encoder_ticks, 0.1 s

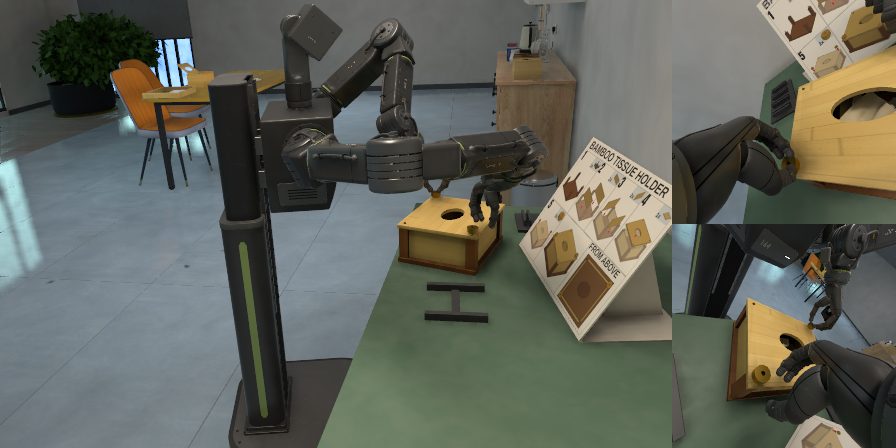R joints 114 64 -116 98 136 -78 -84, 442 -260 127, 1 0 -100, -34 94 0, 32, tips 12 17 104, 20 61 105, 5 62 105, -8 34 55, -18 33 50. L joints 133 8 -117 130 78 -69 127, 379 -15 123, 0 0 -100, -100 -8 0, 12, tips 14 -30 101, 20 -50 104, 5 -60 104, -8 -34 52, -18 -33 47. Torso joints 595. Base. Camera 112 -1396 592, 1 93 -37, 100 -3 -6
3344,2772,732,3164,3599,1158,1092,32,12,17,104,20,61,105,5,62,105,-8,34,55,-18,33,50,3556,2135,717,3532,2938,1263,3495,12,14,-30,101,20,-50,104,5,-60,104,-8,-34,52,-18,-33,47,595,0,0,2048

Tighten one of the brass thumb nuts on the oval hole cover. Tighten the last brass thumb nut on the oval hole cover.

3350,2817,722,3232,3579,1175,1111,32,13,18,104,20,62,105,5,62,105,-8,34,55,-18,33,50,3542,2135,690,3531,2907,1276,3504,21,14,-22,103,20,-58,105,5,-61,105,-8,-34,54,-18,-33,48,595,0,0,2048
